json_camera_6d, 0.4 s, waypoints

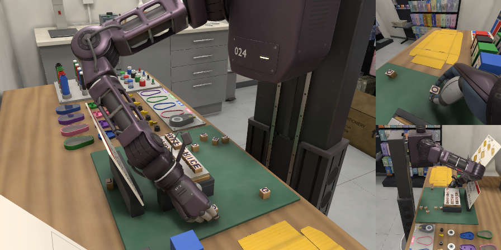R 53 185 649, 49 50 71, 44 56 -70, 12, tips 13 22 105, 13 57 105, 5 36 61, -9 35 53, -19 33 47. Base. Camera 491, 0 -89 -46
{"arm": {"position": [0.053, 0.185, 0.649], "rotation": [0.752, -0.658, -0.049, 0.445, 0.560, -0.699], "gripper": 0.012, "thumb": [0.013, 0.022, 0.105], "index": [0.013, 0.057, 0.105], "middle": [0.005, 0.036, 0.061], "ring": [-0.009, 0.035, 0.053], "little": [-0.019, 0.033, 0.047]}, "base": [0.000, 0.000, 0.000]}

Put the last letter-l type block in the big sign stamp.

{"arm": {"position": [0.052, 0.173, 0.643], "rotation": [0.752, -0.658, -0.049, 0.445, 0.560, -0.699], "gripper": 0.015, "thumb": [0.013, 0.020, 0.105], "index": [0.013, 0.059, 0.105], "middle": [0.006, 0.036, 0.063], "ring": [-0.009, 0.034, 0.054], "little": [-0.018, 0.033, 0.049]}, "base": [0.000, 0.000, 0.000]}
